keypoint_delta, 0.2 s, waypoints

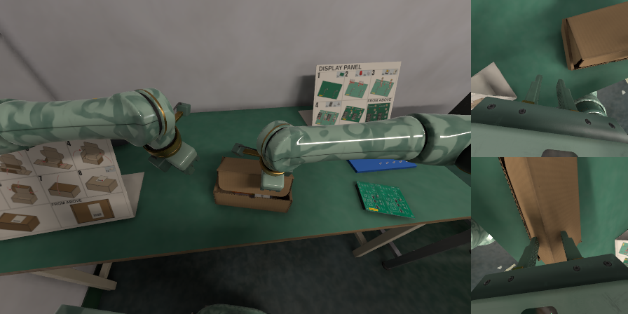R 91 404 300, 3 93 36, 12 -37 92, 44. L -135 349 293, 3 95 31, 84 15 -53, 30. Base. Camera 1349, 0 73 68, 100 0 0

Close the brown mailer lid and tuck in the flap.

R499525485501499516502481525 L500500501500501499500501499 B500500500
